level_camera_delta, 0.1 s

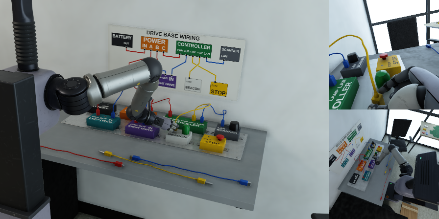R 80 668 1438, 57 50 65, 75 0 -66, 12, tips 13 22 105, 13 57 106, 6 36 61, -8 34 54. Base. Camera 735, 2 38 92, 100 -5 0

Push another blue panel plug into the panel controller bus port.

R500498500500500500501t500500500i500500500m500500502r500500501 B500500500
